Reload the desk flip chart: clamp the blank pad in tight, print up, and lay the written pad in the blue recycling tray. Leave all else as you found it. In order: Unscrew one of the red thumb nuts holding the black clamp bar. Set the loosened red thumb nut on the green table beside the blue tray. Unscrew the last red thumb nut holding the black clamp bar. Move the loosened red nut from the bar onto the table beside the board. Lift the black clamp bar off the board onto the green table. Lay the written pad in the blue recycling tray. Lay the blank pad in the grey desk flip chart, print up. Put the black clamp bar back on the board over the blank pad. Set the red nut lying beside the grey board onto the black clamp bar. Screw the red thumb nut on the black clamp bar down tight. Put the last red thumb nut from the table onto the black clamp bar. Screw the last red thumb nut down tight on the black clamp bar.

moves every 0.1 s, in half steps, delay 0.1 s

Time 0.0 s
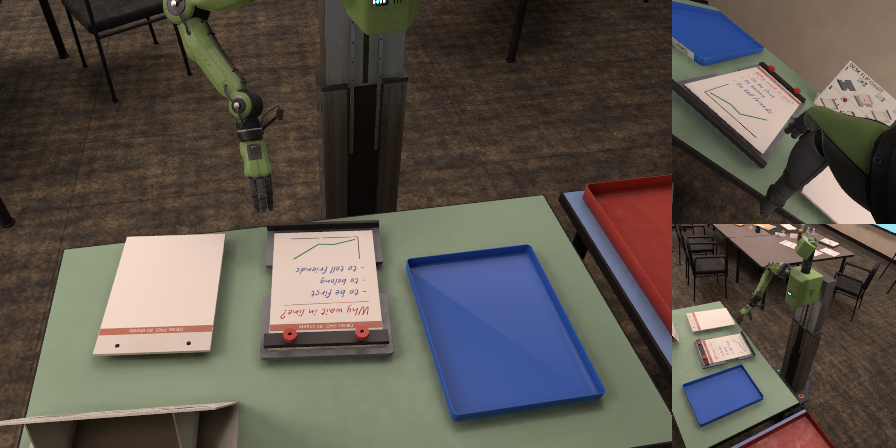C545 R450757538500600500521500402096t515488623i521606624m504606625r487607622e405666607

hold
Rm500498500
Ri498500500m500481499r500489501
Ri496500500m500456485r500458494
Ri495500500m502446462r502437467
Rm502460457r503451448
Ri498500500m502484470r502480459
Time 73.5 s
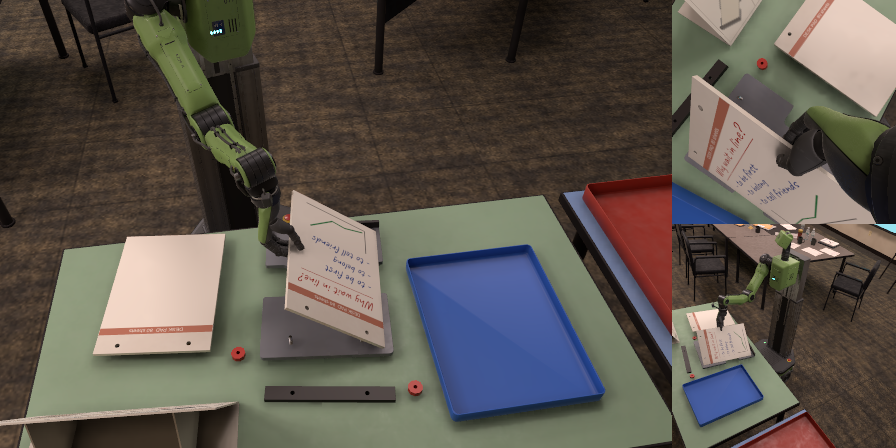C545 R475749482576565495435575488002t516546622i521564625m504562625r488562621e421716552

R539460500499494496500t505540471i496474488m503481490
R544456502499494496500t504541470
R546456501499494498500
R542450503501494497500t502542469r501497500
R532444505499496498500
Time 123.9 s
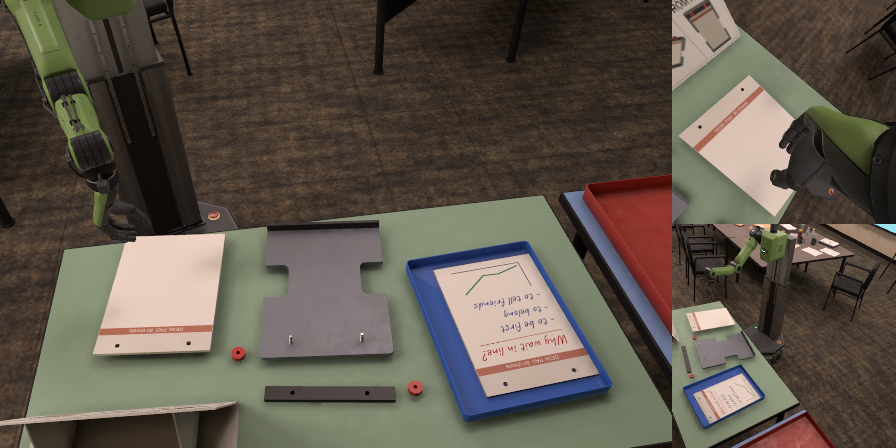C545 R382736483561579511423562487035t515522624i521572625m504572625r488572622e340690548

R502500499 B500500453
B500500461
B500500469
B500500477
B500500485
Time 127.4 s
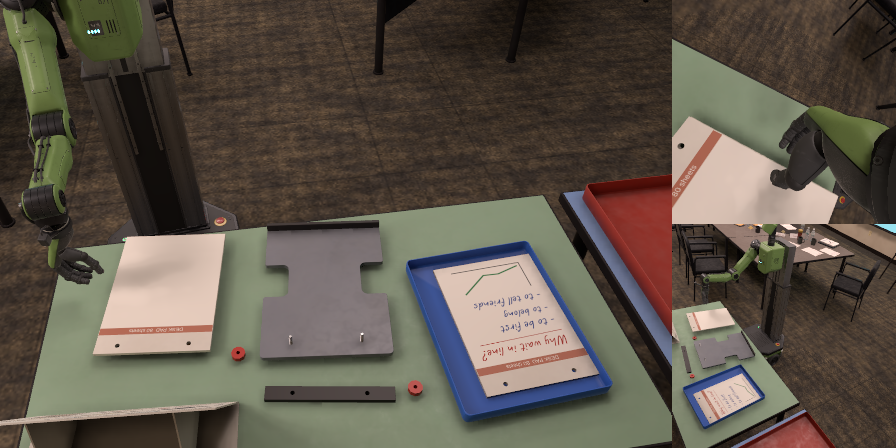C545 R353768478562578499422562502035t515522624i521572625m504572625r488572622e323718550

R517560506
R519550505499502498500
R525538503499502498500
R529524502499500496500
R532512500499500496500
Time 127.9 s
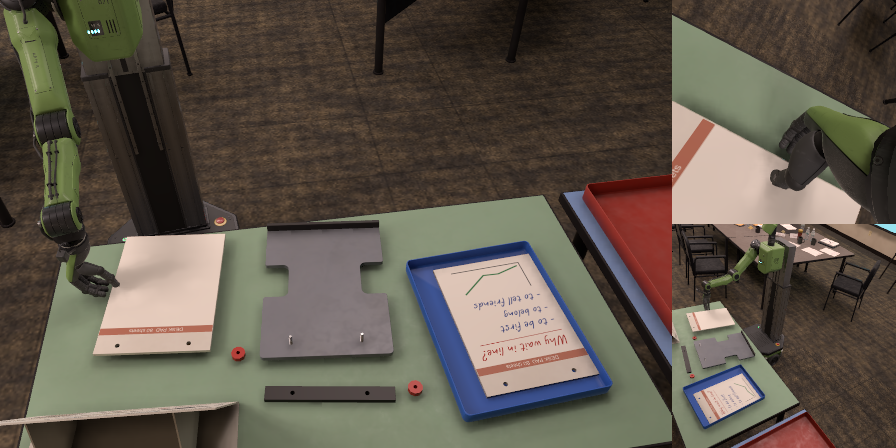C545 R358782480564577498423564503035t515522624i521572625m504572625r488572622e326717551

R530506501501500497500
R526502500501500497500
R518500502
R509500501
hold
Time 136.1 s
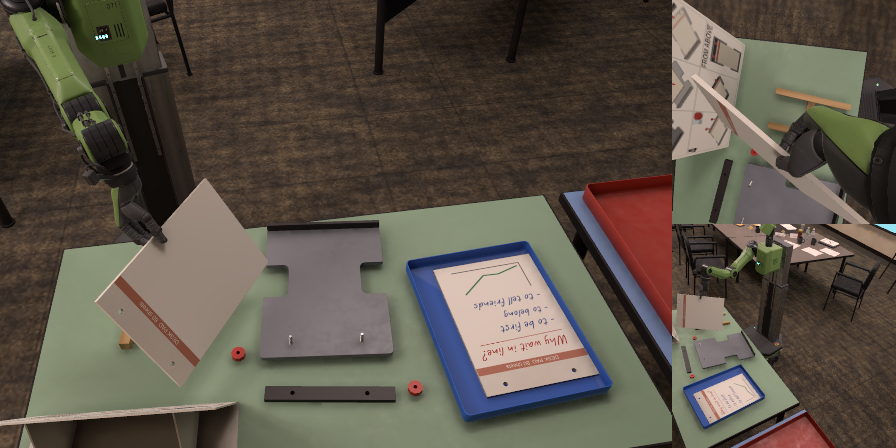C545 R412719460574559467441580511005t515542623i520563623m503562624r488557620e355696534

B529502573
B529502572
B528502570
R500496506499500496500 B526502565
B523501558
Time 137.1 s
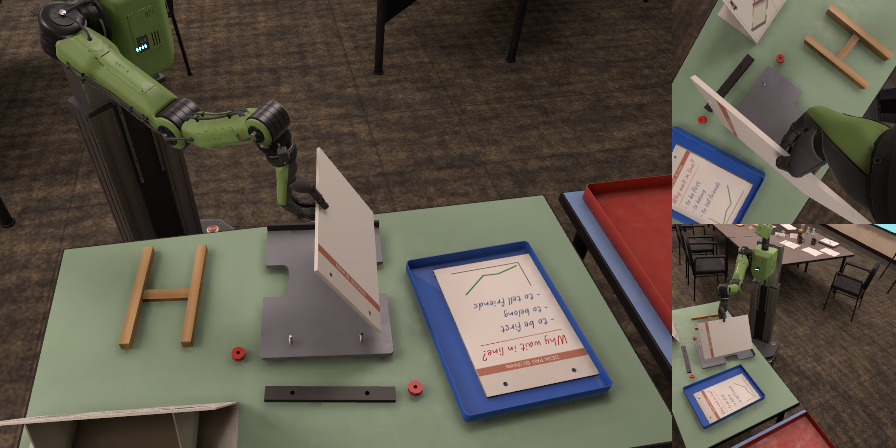C545 R489719484581558500442580486005t515542623i520563623m503562624r488558621e409697529

R495496504
hold
hold
hold
hold
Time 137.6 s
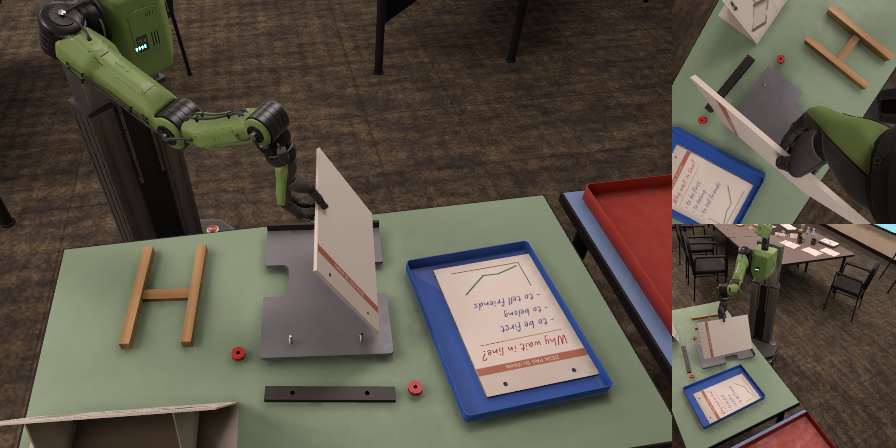C545 R488719483581558500442580486005t515542623i520563623m503562624r488558621e409697529

hold
R494512500498498494500
R491532499494496491500
R490546502494496491500t499520490i500493499m502488495r500499499
R493546503497496493500
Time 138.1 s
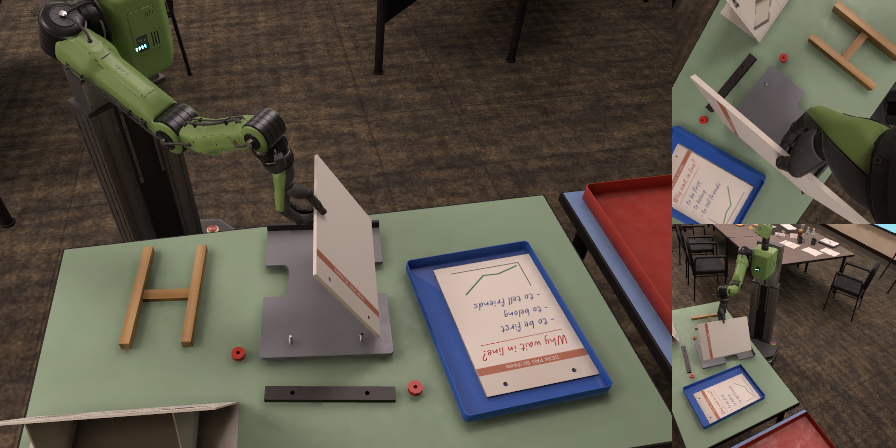C545 R487724483583556500445582483005t515542623i520563624m503562624r488558621e407701529

R496538506498498494500
R498526505r500497498
R500510504
R500500504
hold
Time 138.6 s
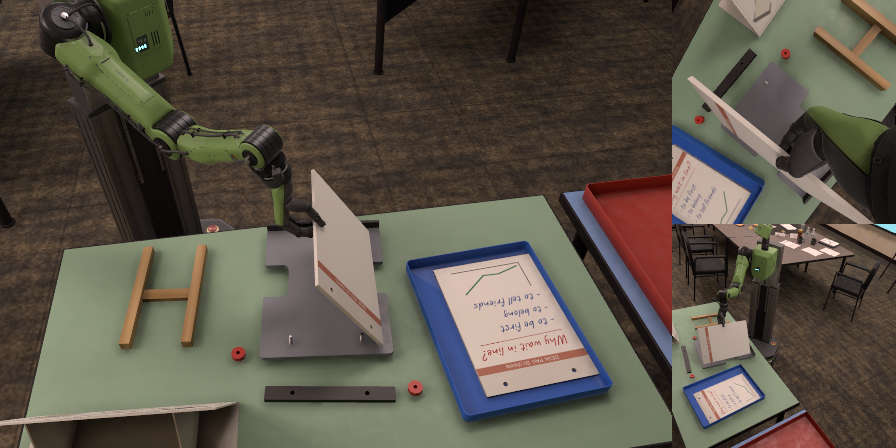C545 R486732483584554500447582481005t515542623i520563624m504562624r488557619e404707531

hold
hold
hold
R498494507
R499494509r500499500
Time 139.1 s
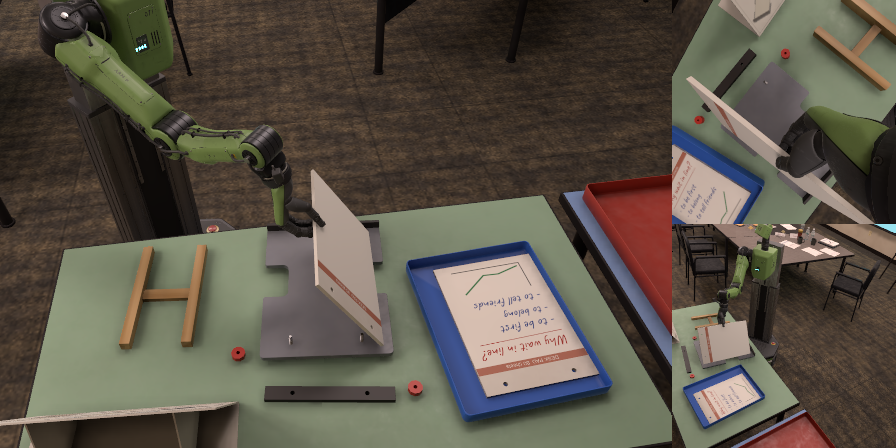C545 R486732483584554500447582481005t515542623i520563624m505562624r488557619e404707531

hold
hold
hold
R502496506501500497500
R504496505502502499500
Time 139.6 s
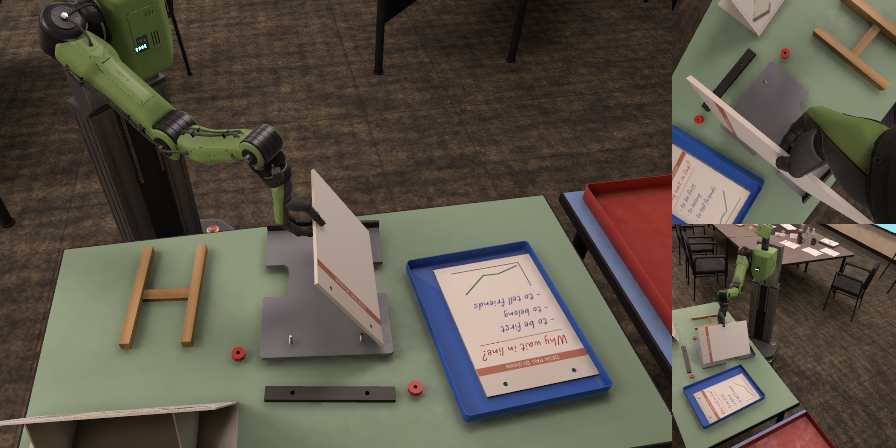C545 R486732483584554500447582481005t515542623i520563624m505562624r487558620e404707532

R509498505504502500500
R509500505504502500500
R506502504
R502500506
hold
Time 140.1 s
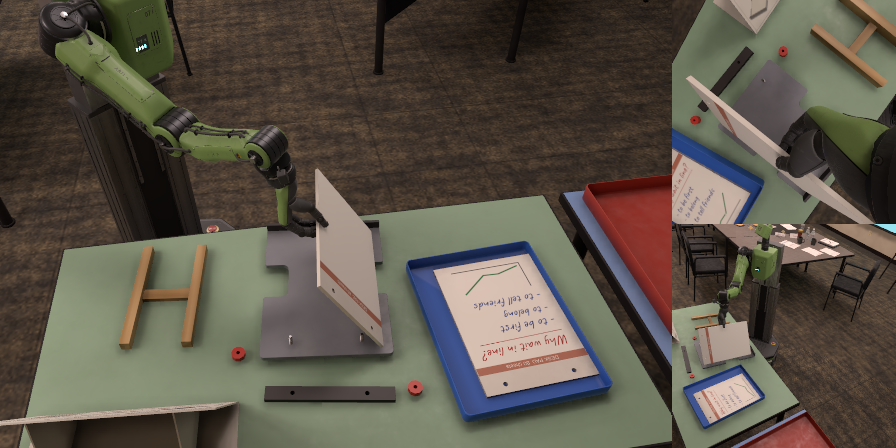C545 R488733483583556500445582484005t515542623i520563624m505562624r487558620e406704531

R498498505
R500498504
hold
Rt498517493i501496499m500490496
Rt497512495i501499500m500492497
Rt498509496i501501500m500493497r500499500
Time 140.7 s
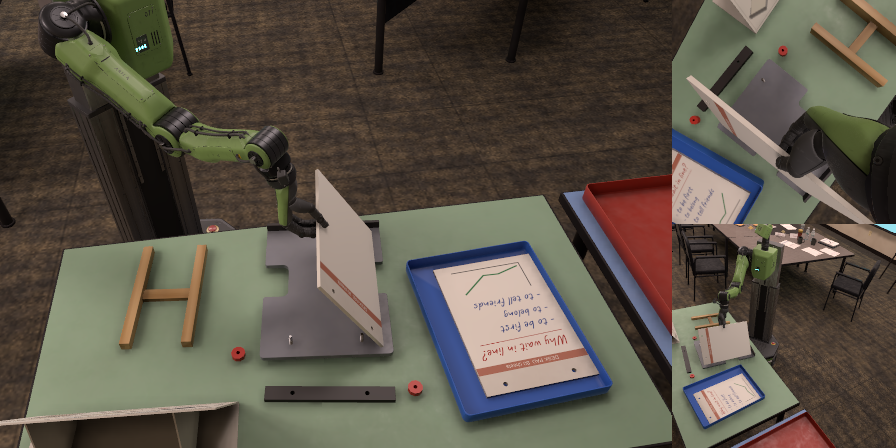C545 R488733483583556500445582484006t515542623i521563624m504562624r487558620e406704531

R493500505t498507497i500502500m500494498r500501500
R486506503502502499500t499505498m500495498
R477514502t500504498r500501500
R470520501502504499500t500503499r500501501
R461528500t500502499m501494498
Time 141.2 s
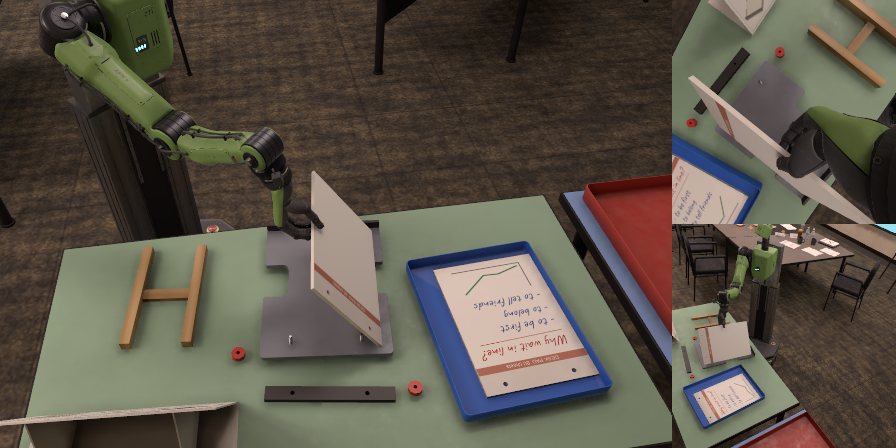C545 R485735484583556499445582485007t514542623i521566624m504563625r487559620e404707532

R457534500500504500500
R455538501500504500500t500501500i500499500m500496499
R458538502500504500500
R467530502t501501500
R477522501500502500500
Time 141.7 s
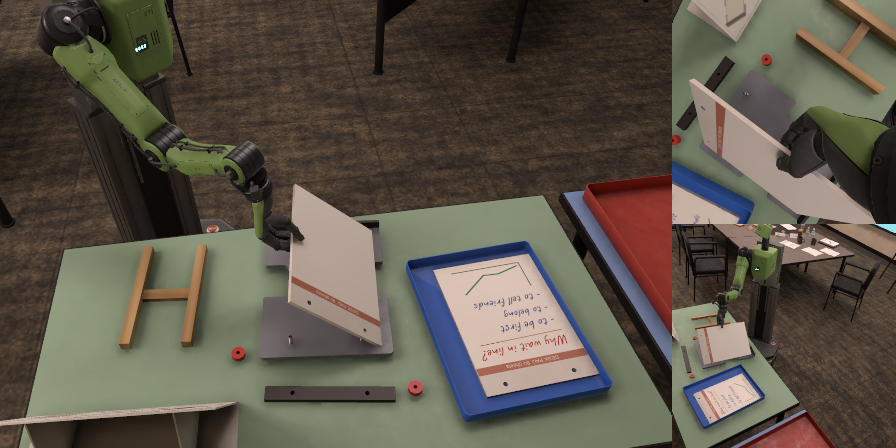C545 R473745483583556496444581486007t514542623i521565625m504562625r487560621e396718535

R489510500m501495498
R496502500501500502500t501503499m500498500
R500498500
Rm500498499
Rm500496499
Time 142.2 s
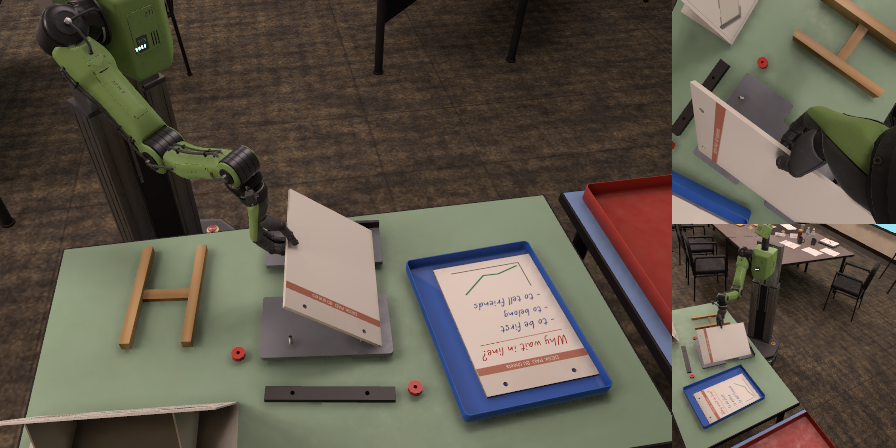C545 R471747483582557495443581486006t515543623i521565625m504563626r487561621e393721536

R498500501501500502500
R495504498
R492508497501498502500i500499500
R490512497501498502500
R488516498501500502500m501496498
R487520499501502502500
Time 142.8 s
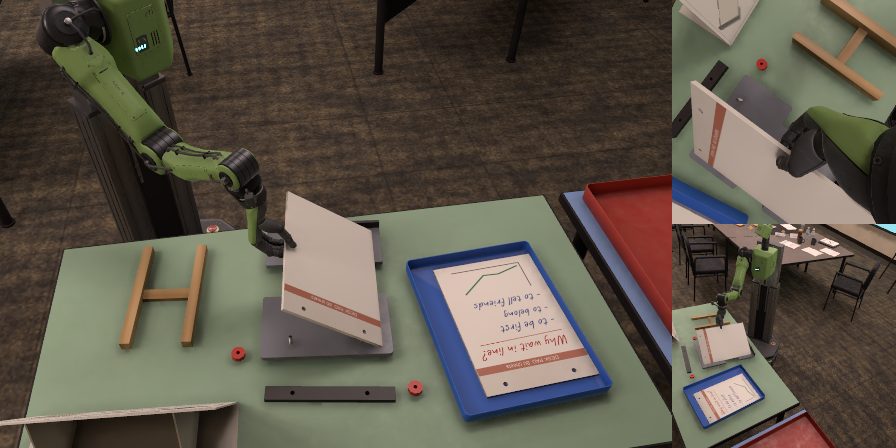C545 R470749483581559496441580486006t515543623i521565625m504562626r487561621e393721535

R487524499
R487526499501502502500t500501500m500496498
R486532501501504502500
R484538502501504502500
R483544500504506505500
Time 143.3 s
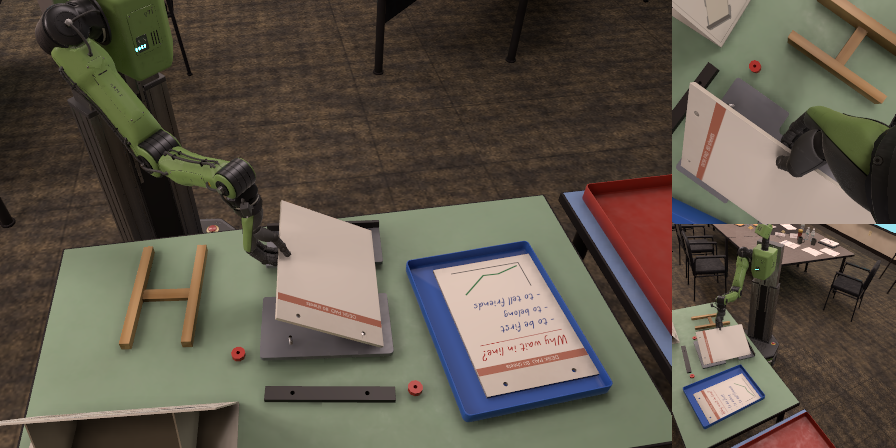C545 R466756482580560494440579488006t515543623i521565625m504562625r487561621e389724536

R485544500506506509500
R489544500507506508500
R492542501507506508500
R492532501506504509500
R494520500505502507500r501497499
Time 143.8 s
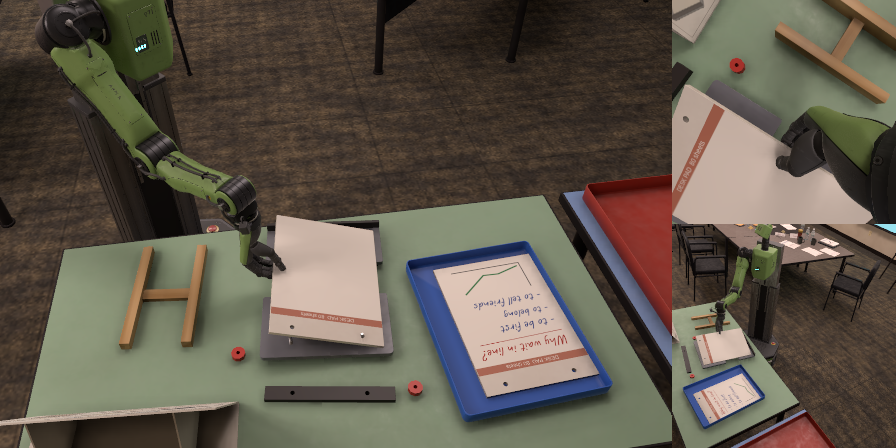C545 R462769482576565493435576495006t515543623i521565625m504562625r487563622e388725536

R496510500
hold
hold
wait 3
R500500500
hold
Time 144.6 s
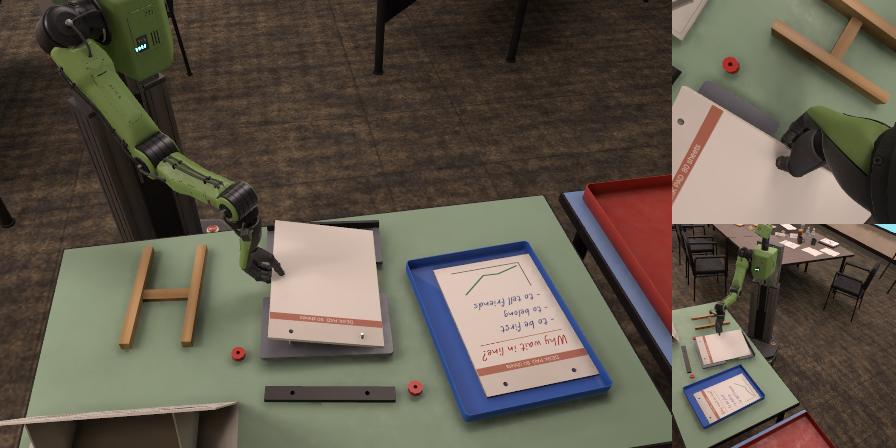C545 R461772482574567494433574497007t515542623i521565625m504562626r488563622e388725535

hold
hold
R498502501501500502500t500505499i500498500m500495498r500496498
R498508501503500503500t500505498
R498514501504500505500
R498518501504500505500i500498499
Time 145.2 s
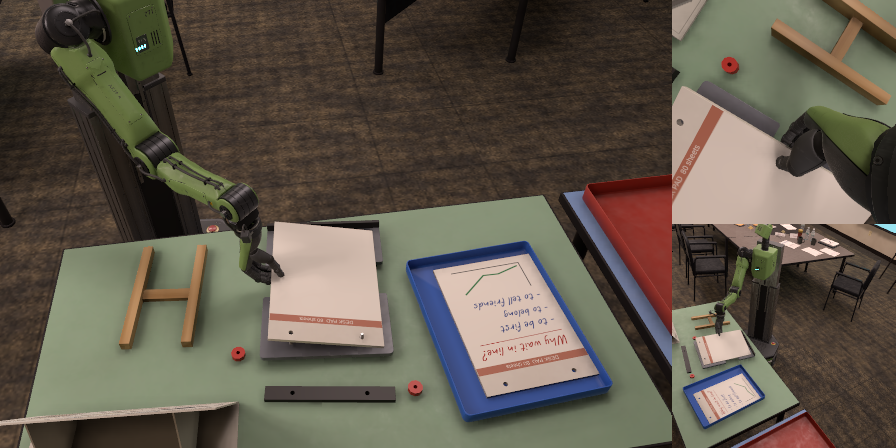C545 R461773482573568494432573497006t515543623i521565625m504563626r487564622e388724535

R498518501505500507500
R499520503505500507500
R499524503506500509500
R498528501506502509500
R498522501506502509500t500504499i500496499r501496498
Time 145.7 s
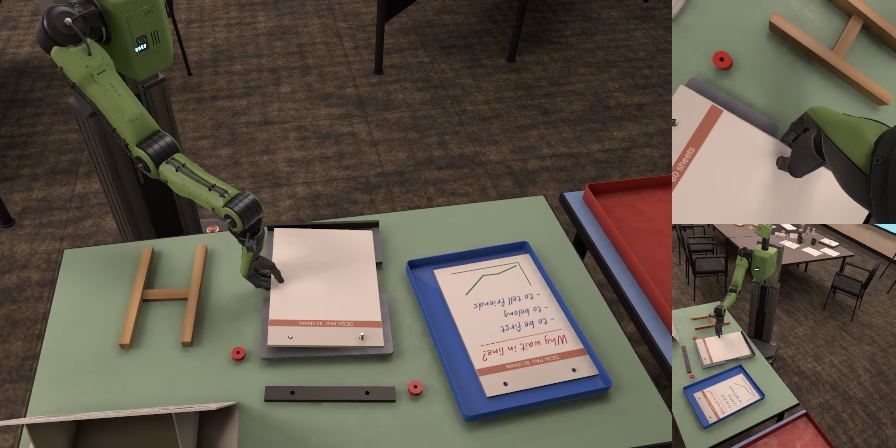C545 R460779482570572496428570500007t515543623i521567625m504563626r487565622e390722532

R498518501505500507500
R498508501
hold
hold
R497502499t501503499i500496499m500495497r500495498
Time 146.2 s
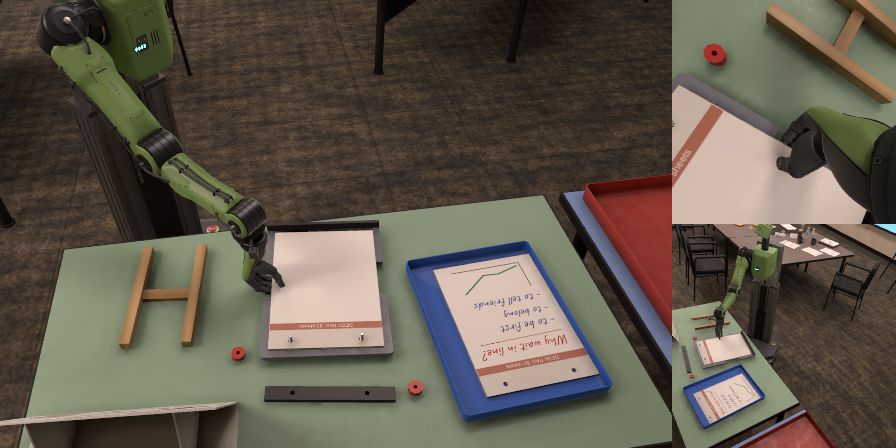C545 R461783482568573497427568502009t514542623i521568625m504564627r487568623e392720531

Rt500501500i500499500m500498499r500498499
Rt500499500i500501500m500501500r500501500
Rt500498500i500502500m500502500r500502500
Rt500496501i500503500m500503500r500503500
Rt499495501i500504500m500504500r500504500
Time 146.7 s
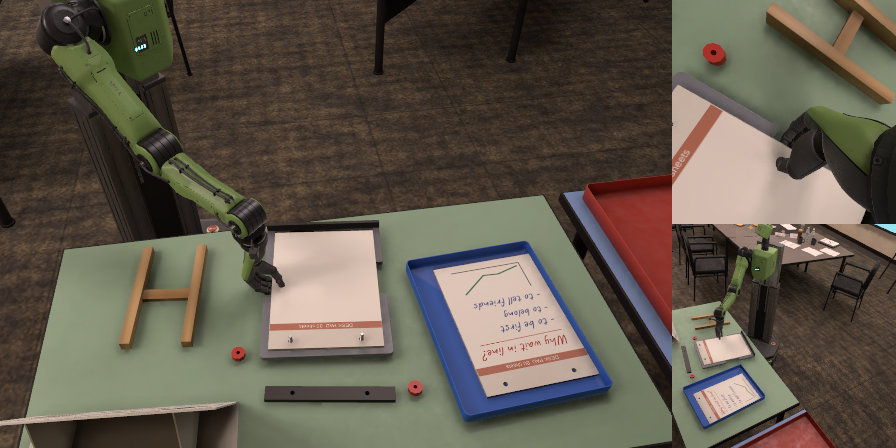C545 R460783482567574498426567502013t515541623i522571626m504567627r487571623e392719531

Rt500485501i500505500m500505499r500505499
Rt500482501i500502500m500503499r500501499
Rt501487501i499498500m500500499r500497499
Rt501496500i499495500
hold
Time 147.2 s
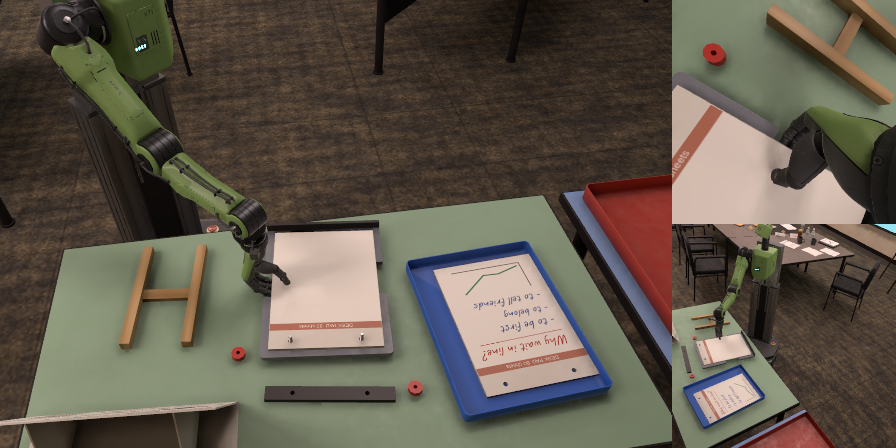C545 R460783482567575498425567502035t515523624i521573626m504571626r487573622e392719530

Rt500501500r500498500
hold
hold
Rr501499499
hold
R501500497
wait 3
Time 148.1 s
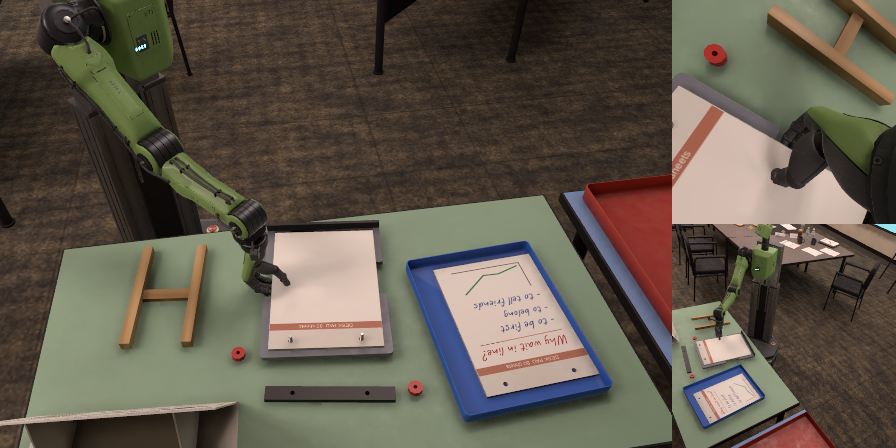C545 R460784482567575498425567502032t515523624i521570626m504570626r488571621e393718530

R494500500r500499500
R487500499501500502500
R476498499
R468492500500500504500
R463478499500500504500
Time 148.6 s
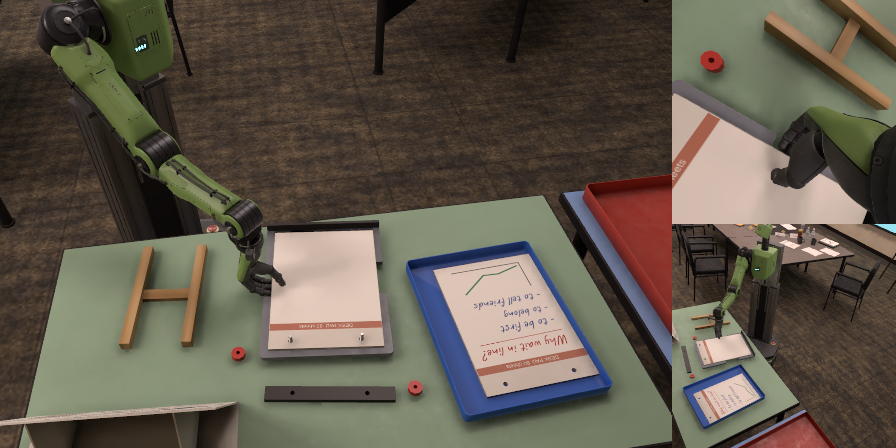C545 R456783481566575498425566502032t515523624i521570626m504570626r488570621e391720531

R464460497500500504500
R469438497500500504500
R478422498500496504500t500496500i500504500m500504500r500505500
R489428500498486501500t500489500i500511500m500511500r500512500
R499442498495474498500
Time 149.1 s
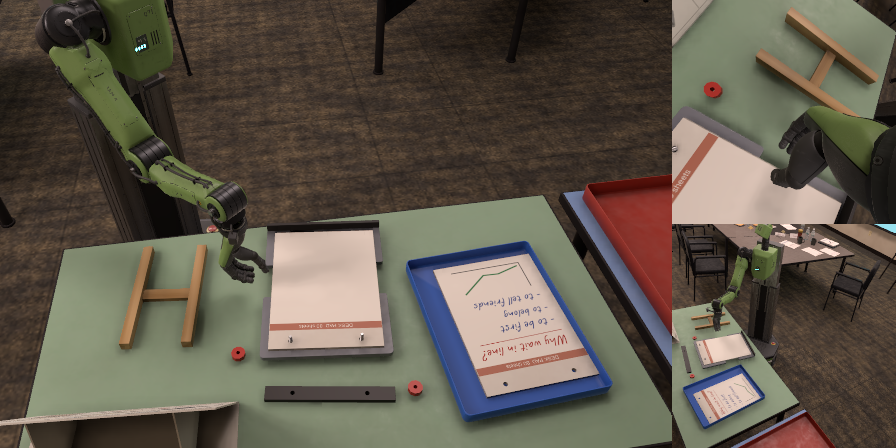C545 R448768481563578499422563500036t515521624i521573626m504573626r488573621e385725532

R509466496491458495500
R519486493486446493500
R521496494484442493500
R519498495483440494500
R519498493481440495500
